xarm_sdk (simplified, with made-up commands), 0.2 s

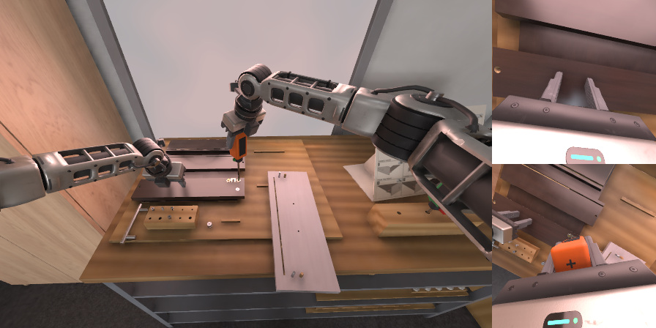R 604 -28 213, 31 21 -93, 57 -82 0, 42. L 597 192 54, 36 -5 -93, -14 -99 0, 44. Base. Camera 119 -9 542, 75 -7 -66, -10 -99 0
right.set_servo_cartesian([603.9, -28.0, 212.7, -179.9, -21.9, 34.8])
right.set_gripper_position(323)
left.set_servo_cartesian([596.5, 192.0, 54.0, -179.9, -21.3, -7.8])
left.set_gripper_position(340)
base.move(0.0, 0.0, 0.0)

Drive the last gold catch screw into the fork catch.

right.set_servo_cartesian([606.2, -28.1, 205.0, -179.8, -21.3, 34.5])
right.set_gripper_position(246)
left.set_servo_cartesian([594.5, 193.2, 36.1, -179.9, -20.3, -7.4])
left.set_gripper_position(342)
